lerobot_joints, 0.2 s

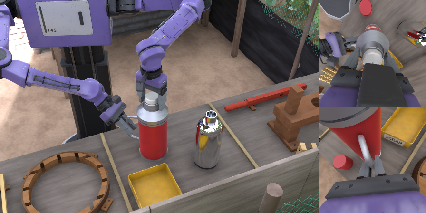R joints 77 -1 71 84 29 37 45, 452 239 108, 34 66 -67, 89 -46 0, 15. L joints 126 66 53 109 -47 -100 -147, 475 321 265, 0 0 -100, 58 81 1, 72. Torso joints 804. Camera 1413 300 1110, -73 4 -68, 6 100 -1
{"right_j1.pos": 77.2, "right_j2.pos": -1.5, "right_j3.pos": 70.9, "right_j4.pos": 84.1, "right_j5.pos": 29.3, "right_j6.pos": 37.4, "right_j7.pos": 44.6, "right_grip.pos": 15, "left_j1.pos": 126.5, "left_j2.pos": 65.7, "left_j3.pos": 53.2, "left_j4.pos": 109.0, "left_j5.pos": -47.1, "left_j6.pos": -99.7, "left_j7.pos": -147.0, "left_grip.pos": 76, "t1.pos": 804.3}

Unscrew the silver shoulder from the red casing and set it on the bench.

{"right_j1.pos": 77.2, "right_j2.pos": -1.5, "right_j3.pos": 70.8, "right_j4.pos": 84.0, "right_j5.pos": 29.3, "right_j6.pos": 37.4, "right_j7.pos": 44.5, "right_grip.pos": 0, "left_j1.pos": 126.4, "left_j2.pos": 65.7, "left_j3.pos": 53.2, "left_j4.pos": 108.9, "left_j5.pos": -47.1, "left_j6.pos": -99.7, "left_j7.pos": -147.1, "left_grip.pos": 50, "t1.pos": 804.3}
